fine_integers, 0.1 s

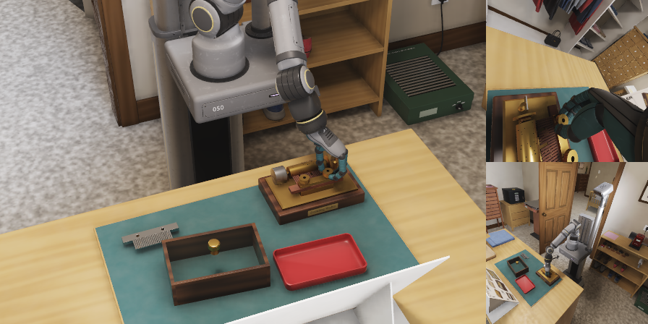R 518 93 94, -12 -9 -99, 80 57 -15, 16, tips 13 26 104, 20 55 106, 5 55 105. Base. Camera 1693 -472 1221, -73 23 -65, 33 94 -3
51812,9271,9395,-14045,-27285,2103,1576,1271,2626,10416,2029,5453,10555,491,5470,10523,0,0,0

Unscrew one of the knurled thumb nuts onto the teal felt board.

51972,9264,9342,-6554,-30283,2058,109,1271,3026,10317,1948,4997,10430,550,5230,10418,-3,-1,-1
